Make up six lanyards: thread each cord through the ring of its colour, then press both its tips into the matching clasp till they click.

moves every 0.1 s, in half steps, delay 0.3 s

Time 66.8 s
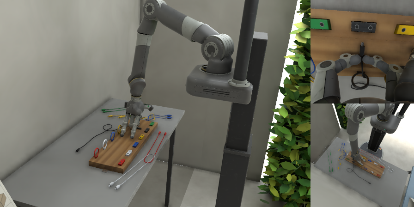C522 R481708667499600500471500404002t500485657i530625657m500510659r470620661e501542668

Rt500500499m500499500
Rt500509494i500497503m500485490r500503497
R502502500t500518487i500494506m500471478r500499500
R502496500t500524482i500493506m500464468r500496503
R502482500i500492506m500466470r500493505
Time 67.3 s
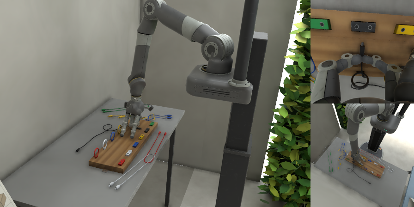C522 R481708667499600500471500404000t500488658i530625657m500509661r470619662e501542667

R500472500i500492506r500494505
R498474500t500520486i500492506m500469475r500495503e515478506
R500480500t500517489i500492505m500473480r500495503e513484505
R502488500t500514491i500492505m500477484r500494504e508490502
Rt500511493i500492505m500481488r500492505e505496503
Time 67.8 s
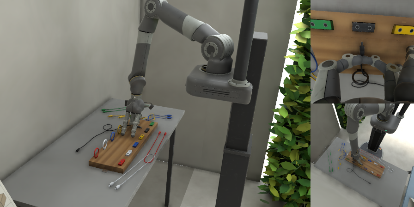C522 R481704667499600500471500404000t500490656i530615665m500506658r470609669e503539668

Rt500509495i500492505m500484491r500496502
Rt500508495i500492504m500486491r500503498
R500500500t500509495i500496502m500485491r500505497
R500494498t500510494m500484490r500502498
R503488497500498500500i500498500m500483489r500501499
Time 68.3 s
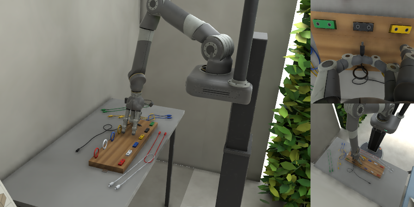C522 R481702667500600500471500404000t500489657i530604672m500506659r470601674e505536669

R510482494500490500500t500511494r500499500
R516476492500480500500t500511493i500497501m500482488r500496502
R519476488500468500500t500512493m500481488
R520482486500460500500i500501500m500481487
R515488489500464502500t500513492i500502499m500480486
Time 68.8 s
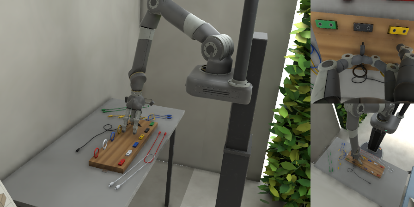C522 R482699666500600500474500403000t500489657i530597675m500506660r470605672e506534668

R512496493501472504500i500504498m500479486
R512498495501478506500i500505498m500479485r500502499
R510498492499480506500t500514491i500505497m500478484r500503498
R512498491498478508500i500504498r500504498
R512498495496476516500i500503498m500477484r500503498
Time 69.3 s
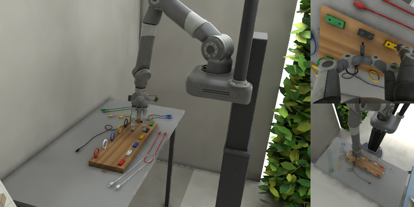C522 R487695664498600500505500400000t500489657i530598674m500506660r470600674e506529664

R505496495495476519500t500515490m500476483
R509498496494476523500m500476482
R515500495490476533500t500516490m500475482
R518500494484476541500t500516489m500474481
R519500490481480547500i500499501r500499500
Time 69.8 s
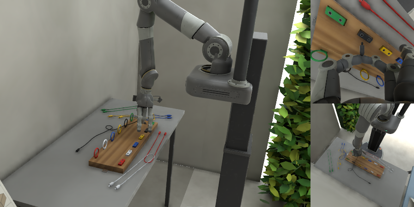C522 R489694661486599495527499404000t500489657i530604671m500506660r470604672e495529645

R521502489478488548500t500517489m500473480
R519502490477494544500t500517488i500498501m500473479r500499501
R514502491479498538500m500472479r500499501
R510504492485500529500t500518488m500472478
R508504494490500518500t500518487i500499501m500471477r500498501
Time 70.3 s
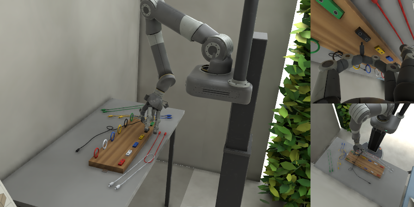C522 R493694659454586477545501411000t500489657i530604672m500506659r470603672e499540663

R503502497494500509500t500519487i500498501r500497501
Rt500516490i500494503m500475482r500494503
Rt500513492i500492504m500479486r500492504
Rt500511493i500493503m500481488
hold
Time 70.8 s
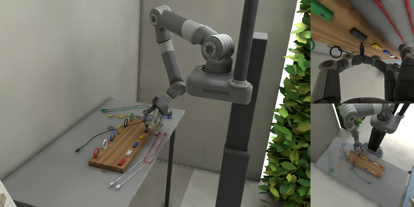C522 R495694657436570467546500411000t500490657i530602673m500506659r470602673e510552681

hold
Rm500480487
Rt500512492i500501500m500480486
Rt500513492m500479486
R500502500t500514491m500478484
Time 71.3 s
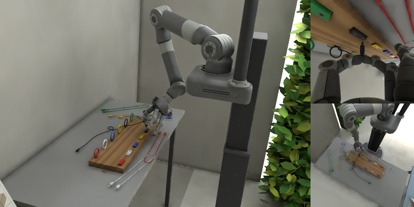C522 R495694657436569467546500411000t500489657i530593677m500506660r470594677e510552681

R500508500m500477484
R500512500
R498510500t500515490m500476483
R494508499m500475482
R493508496t500516489m500474481
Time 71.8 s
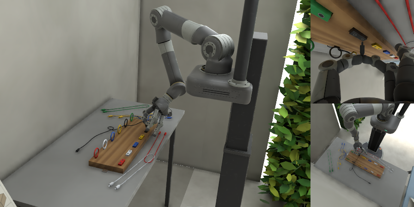C522 R495695657436569467546500411000t500489657i530595676m500506660r470594677e510553681

R493508496
R493508496t500517489m500473480
R495506497t500515490i500498501m500476483r500498500
R502504500500500502500t500511493i500497501m500481488r500498501
R509504506497500505500t500509494i500501500m500484490r500501499
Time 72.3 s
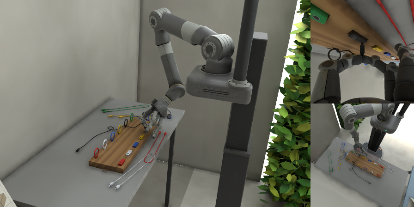C522 R494698656436569467546500411000t500490657i530594676m500506660r470594677e509555681

R514502510496500509500t500507496i500506497m500488493r500507497
R518502512495500511500t500505497i500512494m500491495r500512494
R516506510494500509500t500503499i500514492m500495498r500515493
R513508507496500507500i500514492r500514492
R507508506i500512493r500511493
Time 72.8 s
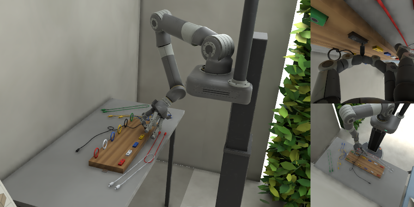C522 R494698656434567466546500411000t500489657i530594677m500506660r470593677e511558684

Ri500509494r500508494
R500506500i500506496r500506496
Rr500504497
R500508500i500502498
R500514500
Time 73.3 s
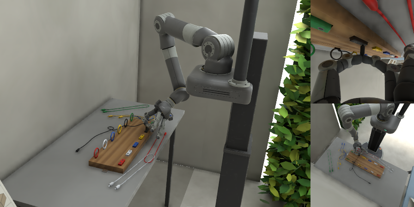C522 R497698658430562464546501411000t500489658i530614666m500507660r470613666e515561688

R500520500
R498522500
R500520502
R501522502
hold
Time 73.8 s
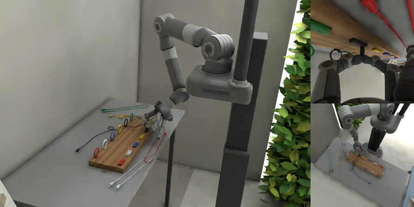C522 R496699658430561464546501411000t500489658i530617663m500507659r470617663e515563689

hold
R503518505
R503508505
R503500505
R501492502
R501486502i500501500r500501499
